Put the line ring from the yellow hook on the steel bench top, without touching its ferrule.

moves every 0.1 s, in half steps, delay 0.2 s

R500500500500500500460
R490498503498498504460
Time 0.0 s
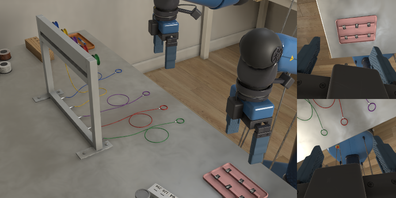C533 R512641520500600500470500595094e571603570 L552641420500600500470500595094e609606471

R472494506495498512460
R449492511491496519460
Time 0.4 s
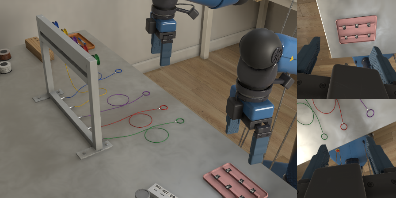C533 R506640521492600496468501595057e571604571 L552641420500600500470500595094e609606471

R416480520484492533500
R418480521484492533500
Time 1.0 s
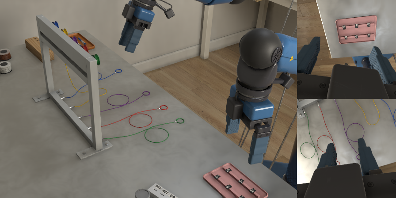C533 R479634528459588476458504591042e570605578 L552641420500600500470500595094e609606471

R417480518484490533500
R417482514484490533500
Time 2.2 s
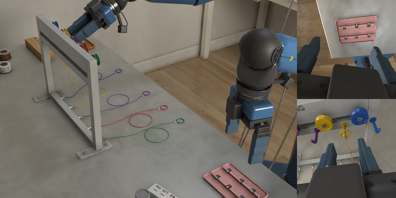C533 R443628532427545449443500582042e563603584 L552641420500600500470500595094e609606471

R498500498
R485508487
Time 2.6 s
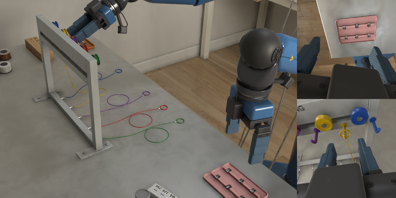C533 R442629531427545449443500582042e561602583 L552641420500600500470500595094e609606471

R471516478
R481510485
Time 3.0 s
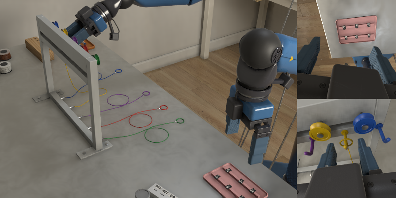C533 R435633526426545450444500583042e555598580 L552641420500600500470500595094e609606471

R500500500
R500500500
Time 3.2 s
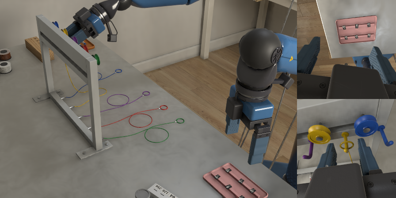C533 R435633526426545450444500583037e554597580 L552641420500600500470500595094e609606471

hold
hold
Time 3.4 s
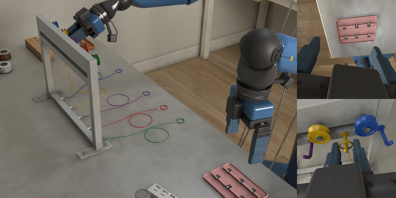C533 R435633526426545450444500583025e554597580 L552641420500600500470500595094e609606471

R500500500500500500493
R500500500500500500504
hold
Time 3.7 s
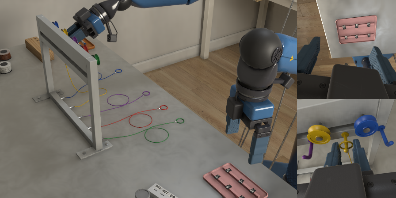C533 R435633526426545450444500583025e554597580 L552641420500600500470500595094e609606471

hold
R504496502509500489500
R508492507518498475500
R509490509520500471500
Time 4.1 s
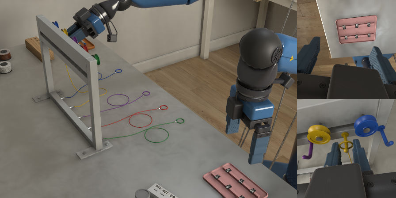C533 R435633526428549451444500583025e553597579 L552641420500600500470500595094e609606471

R513492511522500469500
R515490511522500467500
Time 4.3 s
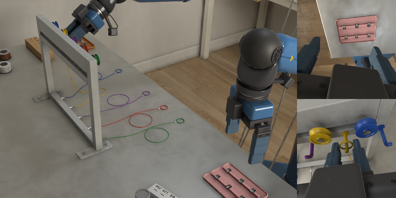C533 R436632527434560455443500583025e551595578 L552641420500600500470500595094e609606471

R513486511522500467500
R513482509522500467500
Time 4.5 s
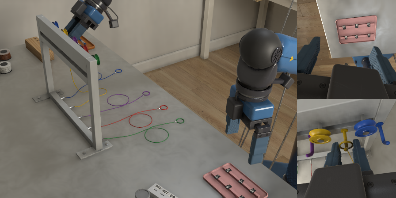C533 R438631528442571460443500583025e548593577 L552641420500600500470500595094e609606471

R515480509522500469500
R521480513520500471500
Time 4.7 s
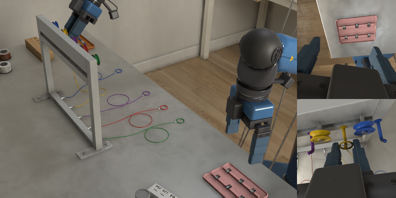C533 R439629529451581467444500583025e543589575 L552641420500600500470500595094e609606471

R525482516516500477500
R517488511509500487500
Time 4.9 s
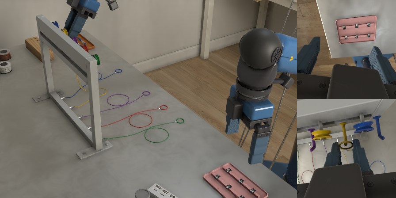C533 R441627530460588473444500583025e540585573 L552641420500600500470500595094e609606471

hold
hold
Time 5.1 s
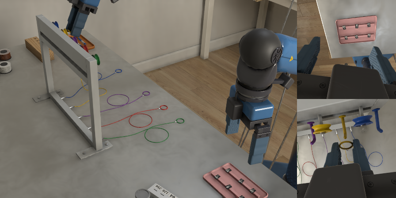C533 R443626532465591476444500583025e538583573 L552641420500600500470500595094e609606471

hold
hold
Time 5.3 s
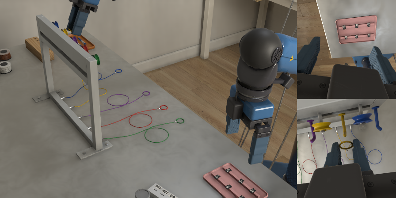C533 R443626532466591477444500583025e538583572 L552641420500600500470500595094e609606471

hold
R515510511502500498500
R532522524504500494500
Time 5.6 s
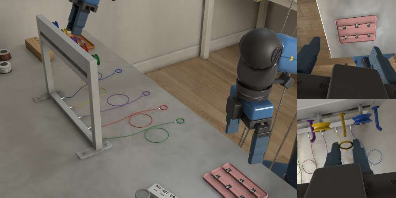C533 R443626532465591477444500583025e538583572 L552641420500600500470500595094e609606471

R547538539507500490500
R559552550509500487500
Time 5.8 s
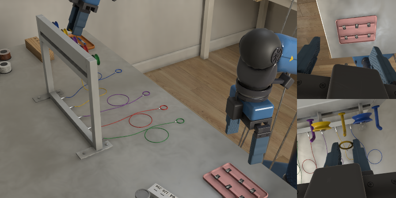C533 R446627533467592478444500583025e541586574 L552641420500600500470500595094e609606471

R561564550509500483500
R557568548511500483500
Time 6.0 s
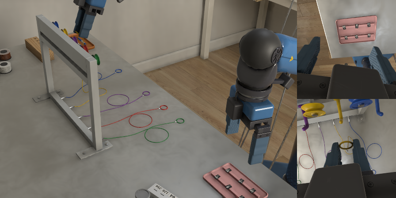C533 R451632538470593480444499583025e545590576 L552641420500600500470500595094e609606471

R551572546511500485500
R549576541511500485500
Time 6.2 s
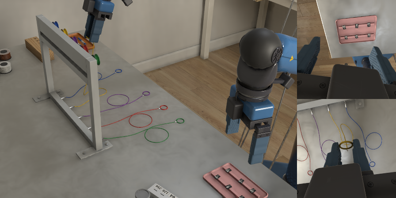C533 R458639544477596484444500583025e548593578 L552641420500600500470500595094e609606471

R550580535511500485500
R548582529511500485500
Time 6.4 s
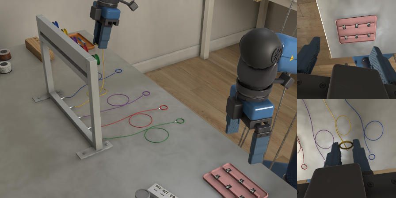C533 R463648549482598488444500583025e551596580 L552641420500600500470500595094e609606471

R549584521511500485500
R547582513511500485500
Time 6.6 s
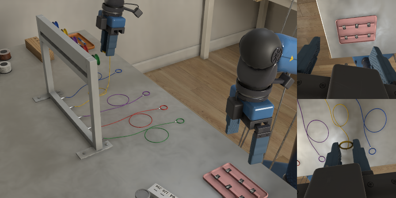C533 R469657552488599492443500583025e553597580 L552641420500600500470500595094e609606471

R544576503511500485500
R536564494511500485500
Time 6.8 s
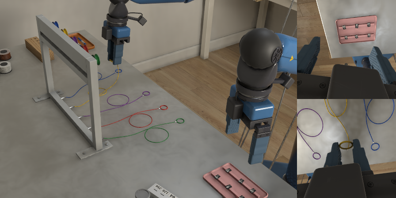C533 R474666554494600496443500582025e553597580 L552641420500600500470500595094e609606471

R529550486509500487500
R525540482507500488500
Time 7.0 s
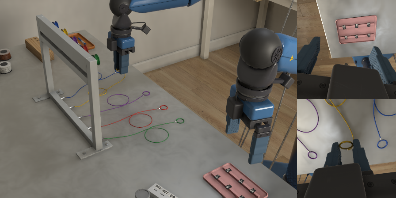C533 R479674554500600500444500583025e552596578 L552641420500600500470500595094e609606471

R519528483505500492500
R513518487504500494500
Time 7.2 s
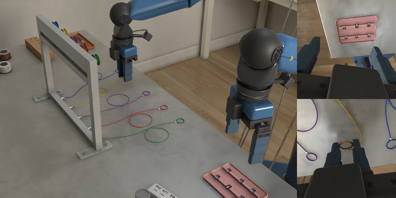C533 R482680552505600503443500582025e549593576 L552641420500600500470500595094e609606471

R507508492
R502502496
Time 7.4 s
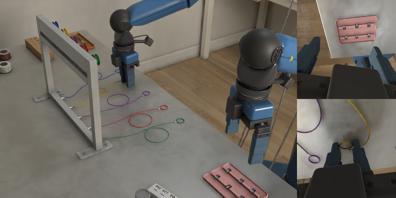C533 R484683551508600505443500582025e547591574 L552641420500600500470500595094e609606471

hold
hold
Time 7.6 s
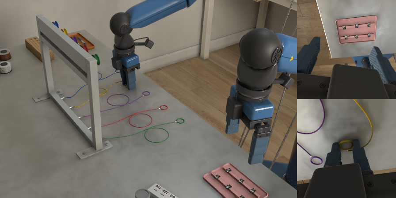C533 R484683550509599506444500583025e546590573 L552641420500600500470500595094e609606471

R500500500500500500513
hold
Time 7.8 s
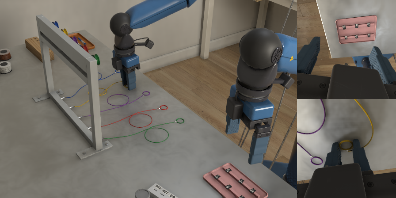C533 R484683550509599506443500583025e546591573 L552641420500600500470500595094e609606471

hold
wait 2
R502500500
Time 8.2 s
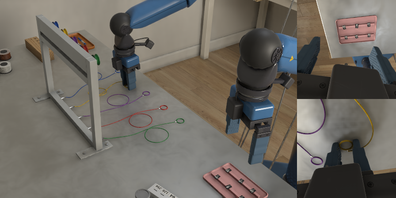C533 R484683550509599506444500583036e546590573 L552641420500600500470500595094e609606471

R500496500
R500480500498500502500
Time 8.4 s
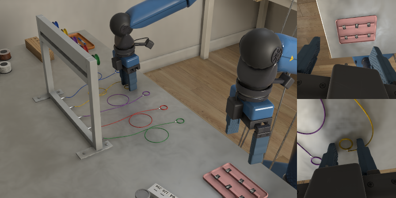C533 R484683550509599506444500583038e546591573 L552641420500600500470500595094e609606471

R500458500496500504500
R506438504496500506500
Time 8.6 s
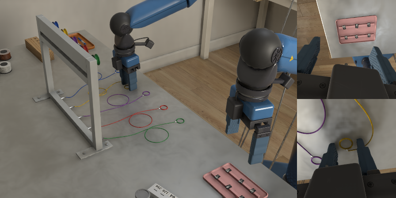C533 R484681550508600505443500583038e548592574 L552641420500600500470500595094e609606471

R511424509495500510500
R515426511493500510500
